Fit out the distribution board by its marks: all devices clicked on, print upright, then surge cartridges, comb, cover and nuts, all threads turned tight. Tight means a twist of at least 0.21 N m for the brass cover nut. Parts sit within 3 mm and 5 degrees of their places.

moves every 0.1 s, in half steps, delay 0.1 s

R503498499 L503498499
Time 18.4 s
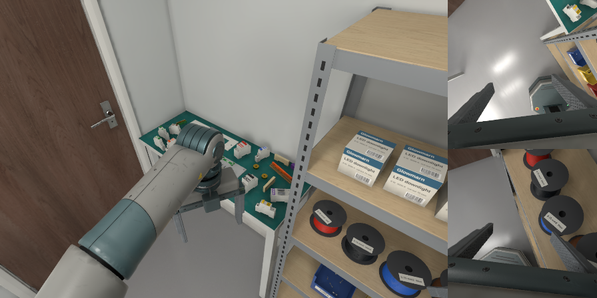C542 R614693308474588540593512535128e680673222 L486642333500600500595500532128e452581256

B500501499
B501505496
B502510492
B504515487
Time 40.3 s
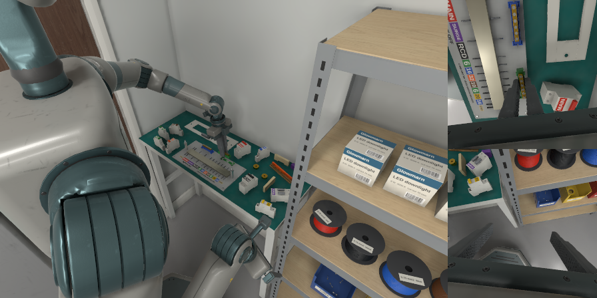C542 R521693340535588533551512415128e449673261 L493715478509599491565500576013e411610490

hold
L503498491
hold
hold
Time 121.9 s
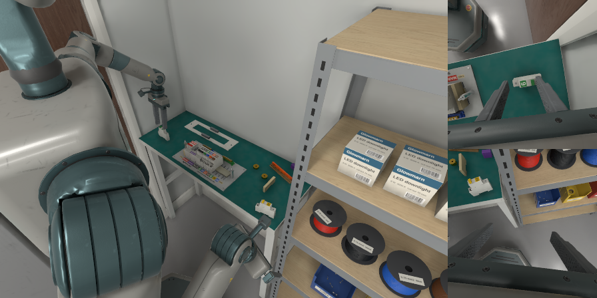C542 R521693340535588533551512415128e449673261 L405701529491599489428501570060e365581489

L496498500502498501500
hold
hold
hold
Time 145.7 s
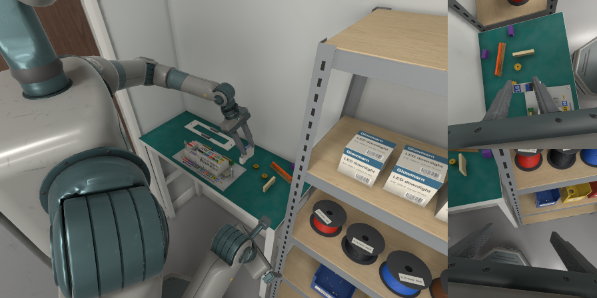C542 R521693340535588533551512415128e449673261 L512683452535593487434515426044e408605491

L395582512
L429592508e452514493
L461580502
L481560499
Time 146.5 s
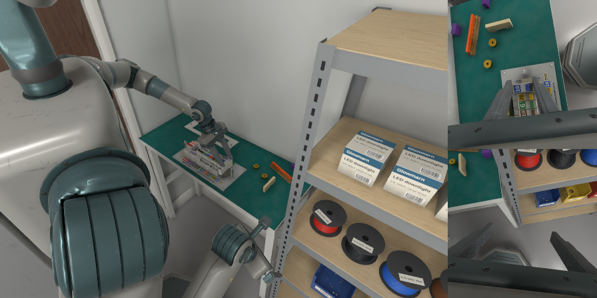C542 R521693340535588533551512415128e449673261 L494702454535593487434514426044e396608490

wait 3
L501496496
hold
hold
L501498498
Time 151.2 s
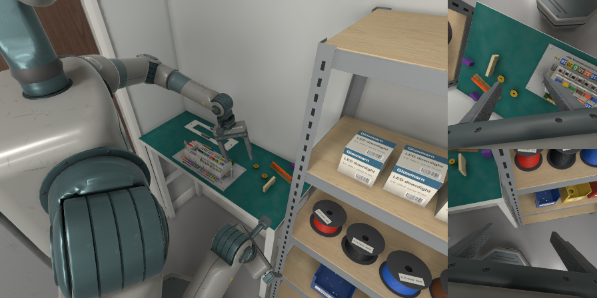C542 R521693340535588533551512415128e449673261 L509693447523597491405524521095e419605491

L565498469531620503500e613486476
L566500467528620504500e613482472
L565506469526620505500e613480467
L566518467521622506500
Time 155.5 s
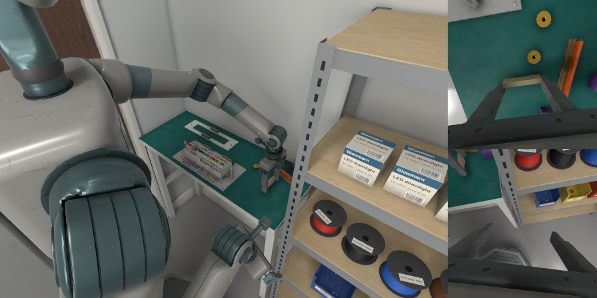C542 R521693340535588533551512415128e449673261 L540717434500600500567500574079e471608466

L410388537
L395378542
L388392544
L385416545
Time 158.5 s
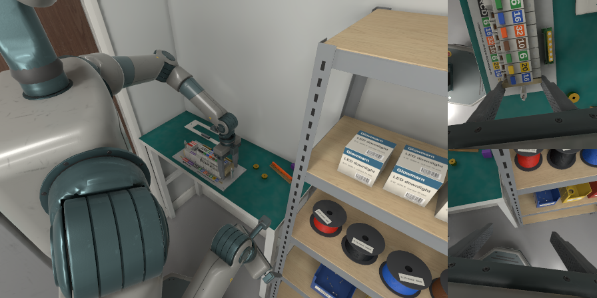C542 R521693340535588533551512415128e449673261 L496716452500600500567500574079e435601489

L501520498
L499522497
L500524496
L501526498
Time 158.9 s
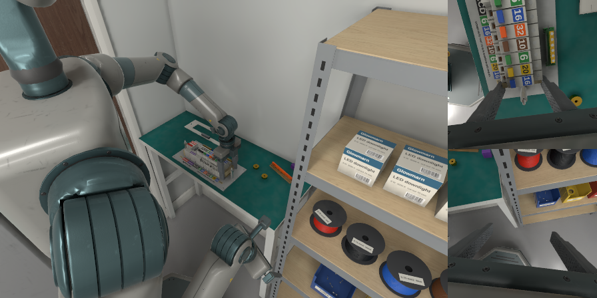C542 R521693340535588533551512415128e449673261 L496718453500600500566500575079e435603488

hold
hold
L499516497
L499504497
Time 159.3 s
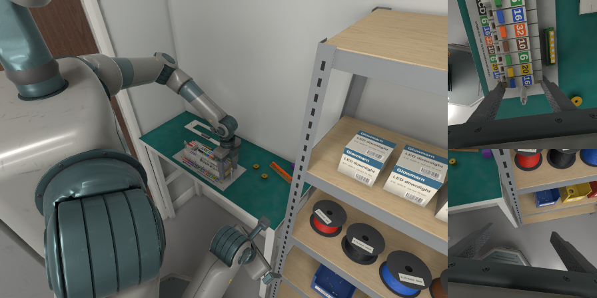C542 R521693340535588533551512415128e449673261 L496718453500600500566500575079e435604487

L499500497
L499496497
hold
hold
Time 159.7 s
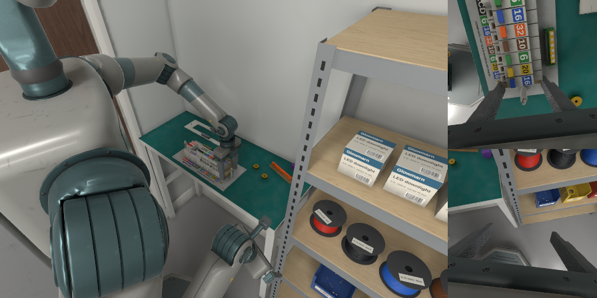C542 R521693340535588533551512415128e449673261 L496718453500600500566500575079e435604488

hold
hold
L501496496500500500510
L501496496500500500508
hold
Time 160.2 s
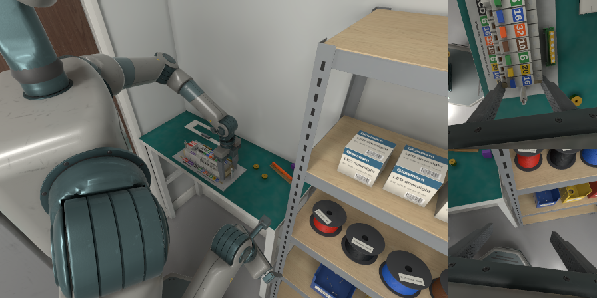C542 R521693340535588533551512415128e449673261 L496718452500600500566500575087e435603488

hold
L498496499
L498486499
L499468497500502500500
L505436498501506498500e498464512
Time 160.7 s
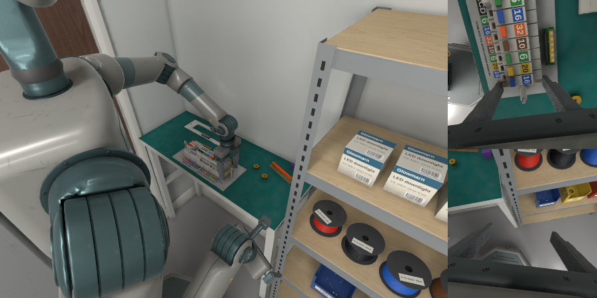C542 R521693340535588533551512415128e449673261 L496717452500600500566500575087e435603488

L517406500501514498500e503444516
L548382503504534495500e518426515
L577372505504556495500
L614384508507582492500
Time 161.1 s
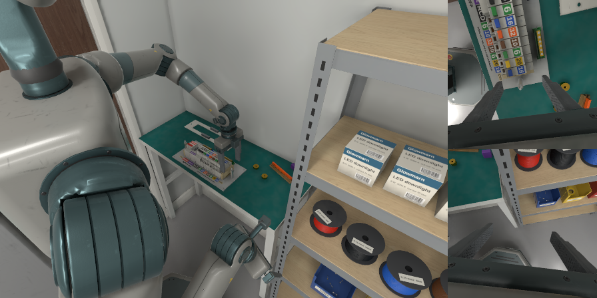C542 R521693340535588533551512415128e449673261 L500703453502600501574498567087e435596490

L640406509512600492465
L656442511514612490500
L662472511518616492500
L663506514520618492500
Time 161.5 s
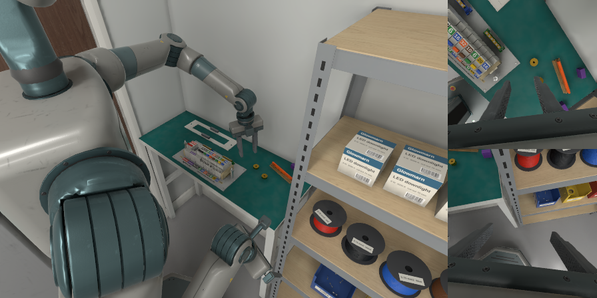C542 R521693340535588533551512415128e449673261 L524689455508600504599491513052e450586487

L663534514522618493500e618516431
L662564513524616494500e616540417
L659586514526614495500e617558403
L651596513527610495500
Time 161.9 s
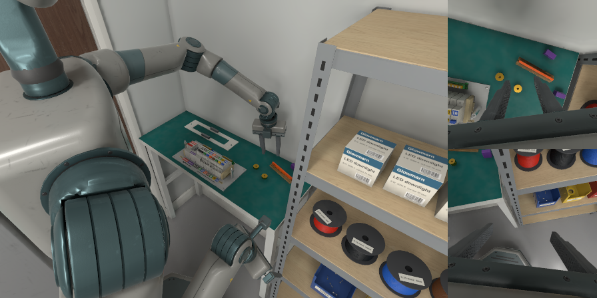C542 R521693340535588533551512415128e449673261 L550697458515599508587491451052e468590475

L641598512527602495500
L614580508523582496500
L583560507518560496500
L547534505512536496500
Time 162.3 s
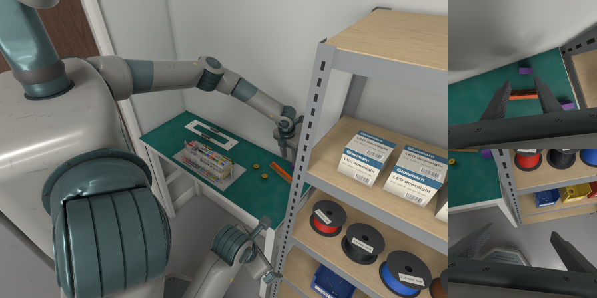C542 R522693340535588533551512415128e449673261 L568710459520597511557497418052e480599462

hold
hold
hold
hold
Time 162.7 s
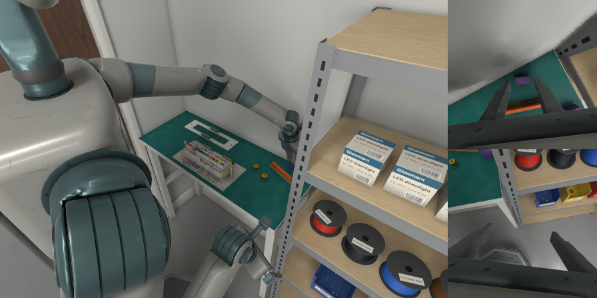C542 R521693340535588533551512415128e449673261 L573713460523597512547500412052e484604455

hold
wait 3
L496500499
hold
hold
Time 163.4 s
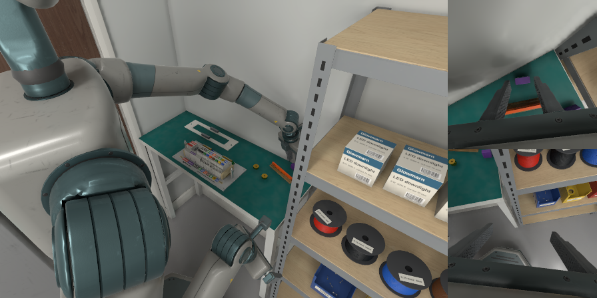C542 R521693340535588533551512415128e449673261 L573713460523597512547500412052e484604455

hold
L496506499
L496516499
L497524497
L499526497
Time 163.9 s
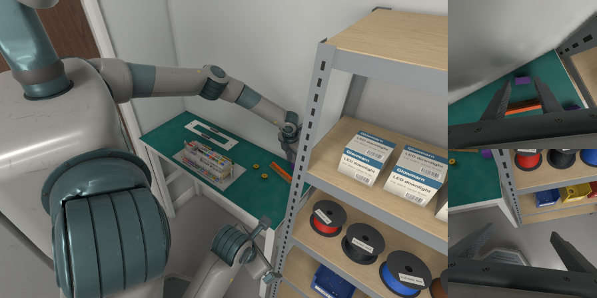C542 R521693340535588533551512415128e449673261 L572714460523597512547500412052e484605455

L498522499
L498516499
hold
hold
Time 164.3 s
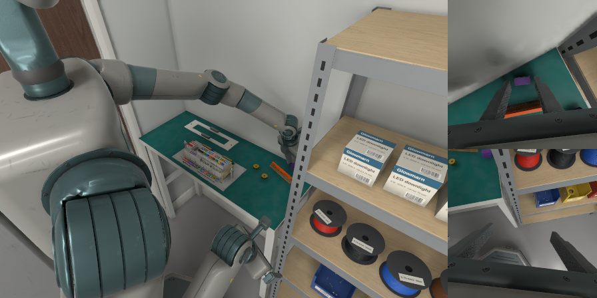C542 R521693340535588533551512415128e449673261 L572719460523597512547500412052e484609452

hold
L498498499500500500471
hold
hold
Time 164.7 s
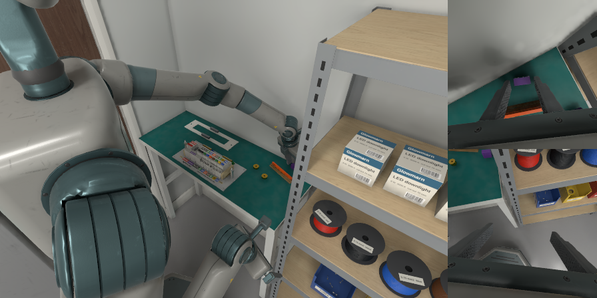C542 R521693340535588533551512415128e449673261 L572719460523597512547500412036e484609452

hold
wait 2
L482486502499492502500
L461474507497484503500
L425450517494466504500
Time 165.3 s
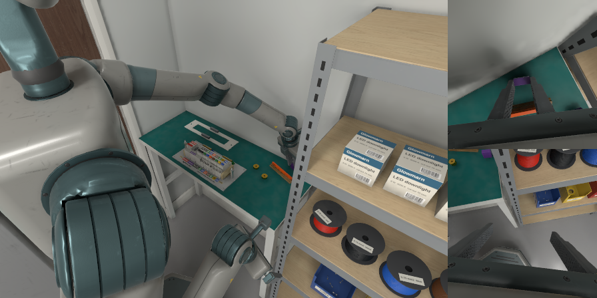C542 R521693340535588533551512415128e449673261 L572718460522597512549500413035e483607454

L388430527492450505500
L357408534489434507500
L334396539488424508500
L323388539488418508500
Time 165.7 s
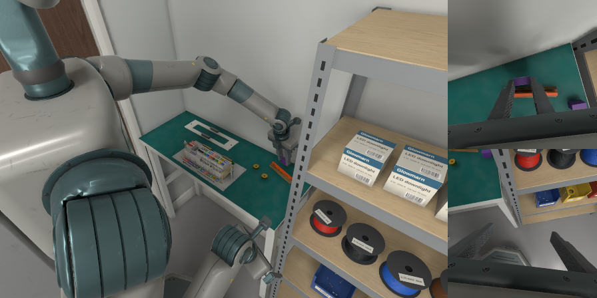C542 R521693340535588533551512415128e449673261 L558710463518597514566498425035e475598467

L319386539491416507500
L319392539495414509500
L318402541497414509500e372430574
L318424541499412508500e375446560
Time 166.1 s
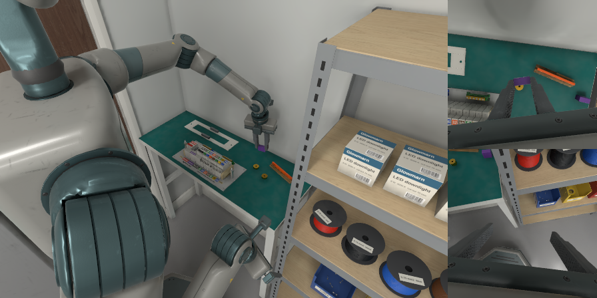C542 R521693340535588533551512415128e449673261 L531693470509599515592497461035e455584484

L316448540499412508500
L316480540502412507500
L316504540504414508500
L316532540508414507500
